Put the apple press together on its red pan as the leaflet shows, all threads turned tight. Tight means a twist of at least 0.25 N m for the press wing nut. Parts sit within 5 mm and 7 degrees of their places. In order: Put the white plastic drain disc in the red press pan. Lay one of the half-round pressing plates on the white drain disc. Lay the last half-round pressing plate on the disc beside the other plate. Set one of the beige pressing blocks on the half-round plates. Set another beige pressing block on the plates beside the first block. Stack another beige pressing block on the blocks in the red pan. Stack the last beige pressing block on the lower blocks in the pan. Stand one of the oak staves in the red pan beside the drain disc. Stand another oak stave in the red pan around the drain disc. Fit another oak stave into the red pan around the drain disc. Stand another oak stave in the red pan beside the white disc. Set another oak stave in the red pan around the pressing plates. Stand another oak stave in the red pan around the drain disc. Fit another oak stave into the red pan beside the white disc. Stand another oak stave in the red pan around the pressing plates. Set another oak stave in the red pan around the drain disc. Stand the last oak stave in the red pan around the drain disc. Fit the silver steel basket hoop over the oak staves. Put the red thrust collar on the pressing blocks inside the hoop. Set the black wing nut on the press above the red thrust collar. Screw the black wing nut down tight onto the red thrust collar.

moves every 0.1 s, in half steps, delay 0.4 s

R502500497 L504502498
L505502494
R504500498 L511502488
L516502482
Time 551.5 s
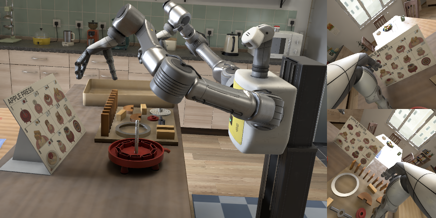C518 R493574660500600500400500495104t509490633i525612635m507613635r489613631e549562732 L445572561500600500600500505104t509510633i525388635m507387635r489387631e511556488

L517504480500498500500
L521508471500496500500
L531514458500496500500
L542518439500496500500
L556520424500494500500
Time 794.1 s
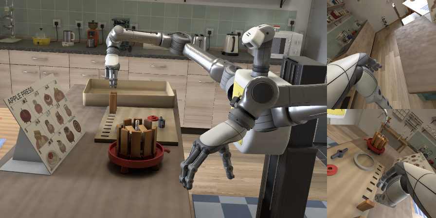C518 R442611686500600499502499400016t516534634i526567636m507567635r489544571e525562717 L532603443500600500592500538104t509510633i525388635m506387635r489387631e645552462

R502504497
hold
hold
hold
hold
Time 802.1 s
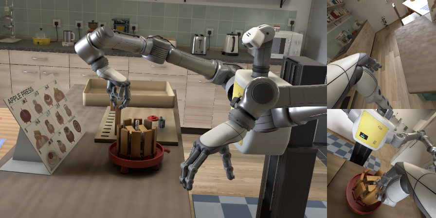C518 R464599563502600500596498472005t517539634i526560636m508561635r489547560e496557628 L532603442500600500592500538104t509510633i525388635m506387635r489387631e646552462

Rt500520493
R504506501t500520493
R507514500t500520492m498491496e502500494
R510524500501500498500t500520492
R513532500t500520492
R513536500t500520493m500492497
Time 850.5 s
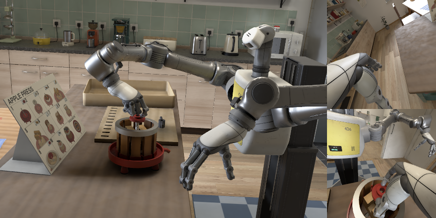C518 R482608560526593527576497436023t515521623i518572623m507548568r489546560e494564632 L532603442500600500592500538104t509510633i525388635m506387635r489387631e646552462

R502526501e499508494
R503522500e499508494
hold
hold
hold
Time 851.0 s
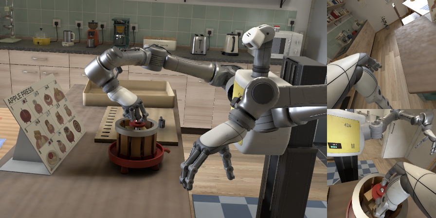C518 R482614560526593527577497436023t515521623i518572623m507548568r489546560e493567633 L532603442500600500592500538104t509510633i525388635m506387635r489387631e646552462

R503500502t503514497i501488496
Rt501505499i500496499
R502502501t500499500i501500500
Ri501501500
Rt499496500i500503500
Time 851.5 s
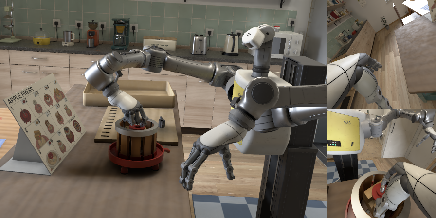C518 R482616560526593527576497436023t515521623i518572623m507548568r489546560e493568633 L532603442500600500592500538104t509510633i525388635m506387635r489387631e646552462

Rt499496500i498507500m500499505r500498504
Rt499494503i498510500m500498508r500497507
Rt498493505i498511503m500498508r500497507
Rm500500506r500500506
Rt500500501m500501504r500500504
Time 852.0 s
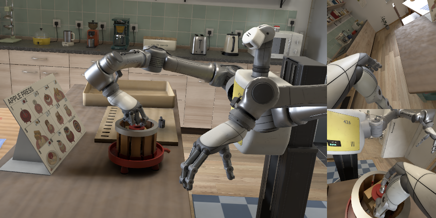C518 R482616560526593527576497436025t515520623i519574624m507548568r489546560e493568633 L532603442500600500592500538104t509510633i525388635m506387635r489387631e646552462

R503498502t500502499m500501503
R503492502t500502498
R503482502r500500501
R503470502
R503464502
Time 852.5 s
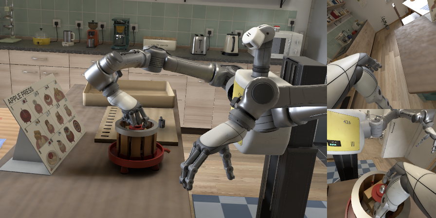C518 R482616560526593527577497436036t513514627i516586626m507547579r489543570e493568633 L532603442500600500592500538104t509510633i525388635m506387635r489387631e646552462

R504468505
R505478506500498500500
R504488505
hold
hold
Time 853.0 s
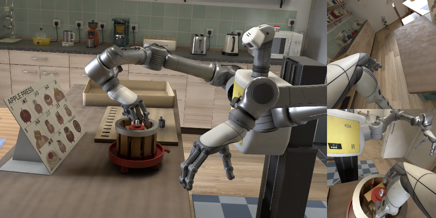C518 R482609560526593527577497436035t514515626i516586626m507547580r489543571e493565633 L532603442500600500592500538104t509510633i525388635m506387635r489387631e646552462

hold
Rt500500501i500501502m500500501
Rt499495504i502507506m499501512
Rt497486508i504517509m499510534
Rt496480507i506520506m499540549
Rt497483503i506513502m501556540
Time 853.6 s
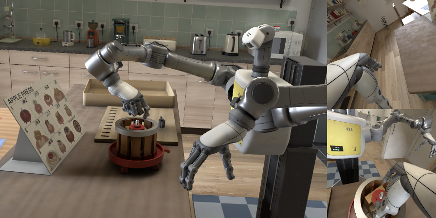C518 R482607561526593527577497436036t514515626i516587627m507547580r489543571e494564633 L532603442500600500592500538104t509510633i525388635m506387635r489387631e646552462

Ri504504500m501545517
Rt499495499i503504499m501526502
Ri502503499m501513499
hold
R505496506t500503501i501495501m500493500
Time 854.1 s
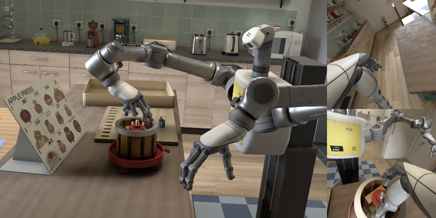C518 R482607561526593527577497436096t509492634i524609636m506599636r489543571e494564633 L532603442500600500592500538104t509510633i525388635m506387635r489387631e646552462

R506486515497498500500t501507501i500491501m500488500e503484510
R511482533496492502500t501509500i500489500m500488500
R518486553495486504500t502510500i500490500m500491500
R524500575494482505500t502509500i500491500m500491500
R528516593491478508500t502510500i500490500m500490500e498502593
